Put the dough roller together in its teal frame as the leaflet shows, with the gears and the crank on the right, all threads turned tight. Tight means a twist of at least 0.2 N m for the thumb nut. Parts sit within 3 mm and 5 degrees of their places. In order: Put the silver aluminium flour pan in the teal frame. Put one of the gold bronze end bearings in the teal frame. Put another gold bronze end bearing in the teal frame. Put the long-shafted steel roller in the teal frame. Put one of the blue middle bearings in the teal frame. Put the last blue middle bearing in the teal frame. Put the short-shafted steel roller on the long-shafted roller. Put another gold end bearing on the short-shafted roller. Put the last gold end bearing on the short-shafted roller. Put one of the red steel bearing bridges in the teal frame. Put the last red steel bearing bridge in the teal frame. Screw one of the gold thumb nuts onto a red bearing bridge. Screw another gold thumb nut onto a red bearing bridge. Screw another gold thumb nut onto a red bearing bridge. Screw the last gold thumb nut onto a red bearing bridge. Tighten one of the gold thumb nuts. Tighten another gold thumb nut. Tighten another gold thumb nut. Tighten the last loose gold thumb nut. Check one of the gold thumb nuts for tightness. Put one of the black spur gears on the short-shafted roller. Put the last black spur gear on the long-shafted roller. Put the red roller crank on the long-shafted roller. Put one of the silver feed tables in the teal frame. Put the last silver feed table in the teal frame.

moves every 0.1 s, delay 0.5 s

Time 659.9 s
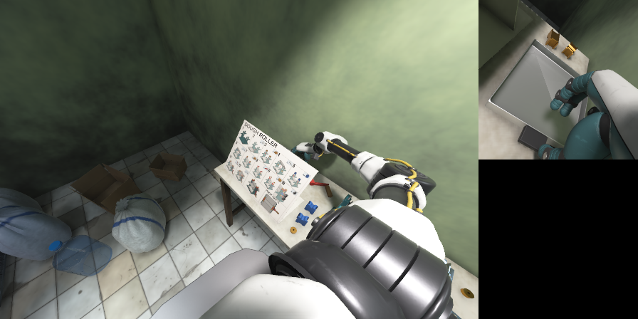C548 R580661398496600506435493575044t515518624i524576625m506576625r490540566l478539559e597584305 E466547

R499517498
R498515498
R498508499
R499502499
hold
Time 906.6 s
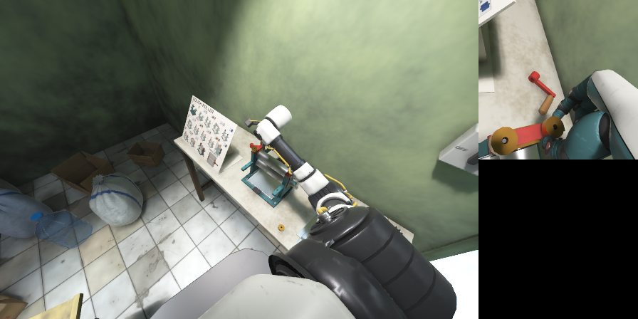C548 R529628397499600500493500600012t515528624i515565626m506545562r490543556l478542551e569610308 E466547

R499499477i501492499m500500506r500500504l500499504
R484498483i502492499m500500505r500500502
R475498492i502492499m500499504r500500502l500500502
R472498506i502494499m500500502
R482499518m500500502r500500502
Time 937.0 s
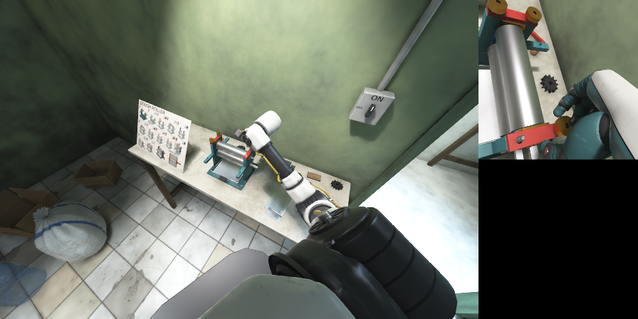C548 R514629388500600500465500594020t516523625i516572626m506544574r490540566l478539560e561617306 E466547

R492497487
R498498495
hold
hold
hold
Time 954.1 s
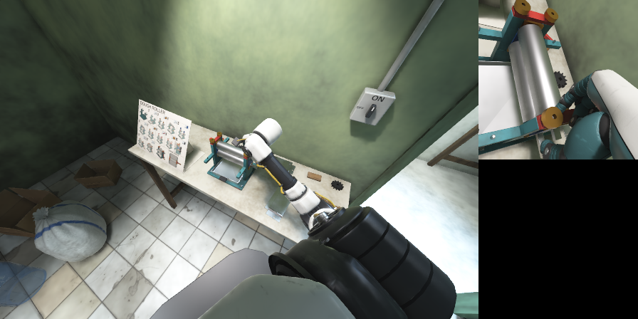C548 R513629376500600500465500594021t515523624i515575626m506543574r490540566l479540559e566619298 E466547

hold
R489500496
R478500494i500502501
R474500502
R479500513i500505501
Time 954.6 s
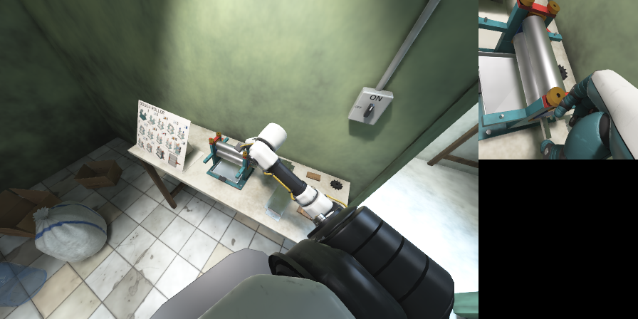C547 R513628370500600500466500594018t515523624i514569625m506543574r490540566l479540559e571618296 E466547

R494500521i500505501
R509500521i499505501
R521499512i499504501
R527499499
R518498484i499497499
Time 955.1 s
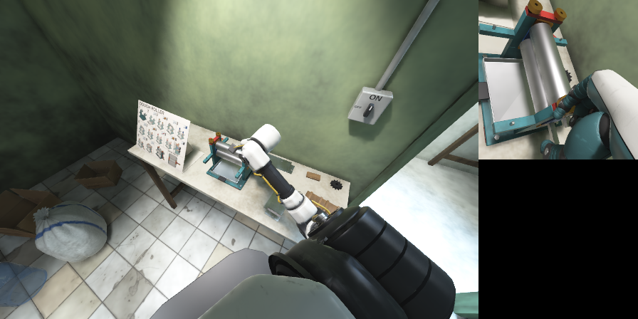C547 R507628369499600500466500594017t515523624i515566625m506543574r490540566l479540559e557625295 E466547

R504497476i500496499
R487498479i500496499
R476499487i501496499
R472499501
R478500514
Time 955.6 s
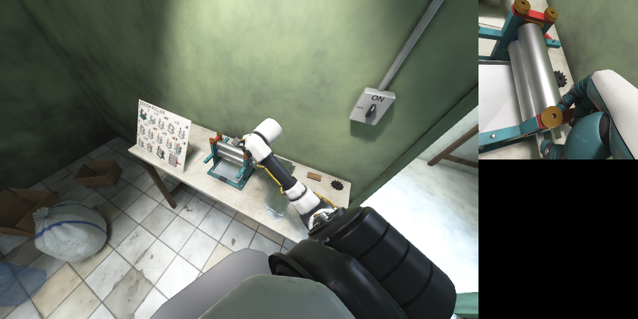C548 R512629376500600500465500594021t515523624i515576627m506543574r490540566l479540559e566619298 E466547

R494500522i500503501
R510500522i500503501
R522499511
R527499498i498501500
R518498483i499497499
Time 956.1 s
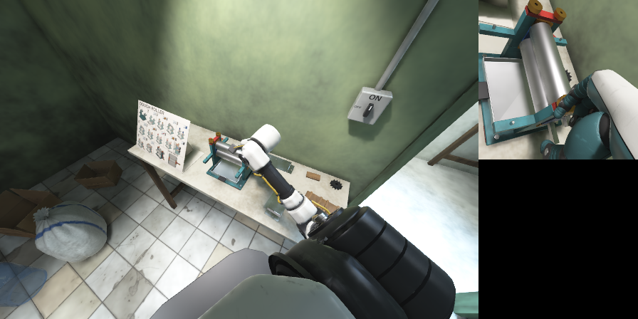C547 R507628369500600500466499594017t515523624i515567625m506543574r490540566l479540559e557625295 E466547

R504498475i499495499
R487498478i500497500
R476498487
R472499504i501499500
R481500519i500502500
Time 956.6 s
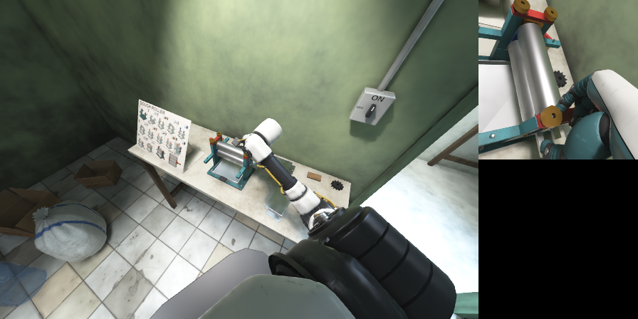C548 R512629376500600500465500594021t515523624i515575626m506543574r490540566l479540559e566619298 E466547

R505500524i500503500
R526500522i499507501
R525500526i498508501
R507500527
R479497514i499498500
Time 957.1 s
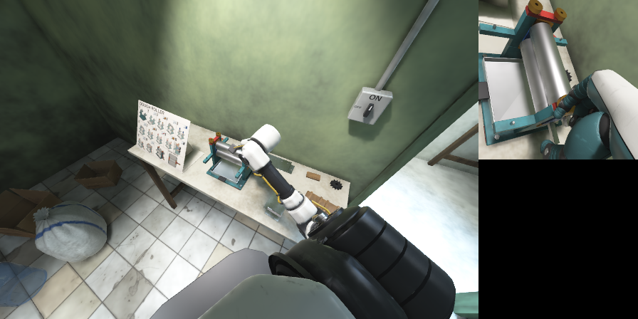C547 R507628369499600500466499594017t515523624i515567625m506543574r490540566l479540559e557625295 E466547

R464497494i500498500
R475497476
R496498470t509507501i500498500
R522499484t504505500
R534499503t501502500
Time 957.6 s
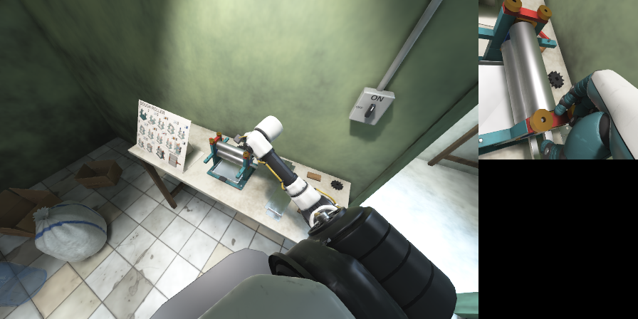C548 R511629382500600499465500594020t515523624i515573625m506543574r490540566l479540559e561619302 E466547

R523499522t499500500
R502499527i499492499
R476497514
R464498493i500499500
R476498476t502501500
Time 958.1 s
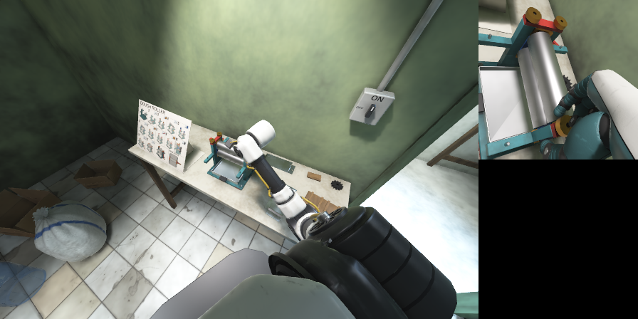C547 R507629375500600500465499594020t516523625i516573626m506543574r490540566l479540559e557624298 E466547

R497498470t510507500
R522499484
R533499504t501501500
R523499522t499500500
R504499526i499492499
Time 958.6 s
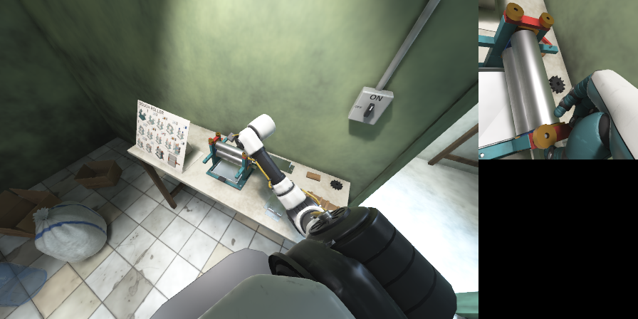C548 R505629381500600499465501594025t507517624i515570626m506543574r490540566l479540559e549623301 E466547

R487497510
R483498489i500499500
R489498484
R496498492
hold
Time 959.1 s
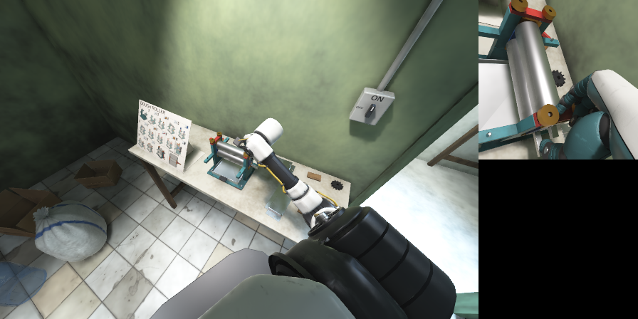C548 R512629379500600500465500594019t516523625i515572626m506543574r490540566l479540559e564619300 E466547

hold
hold
hold
hold
R498498498
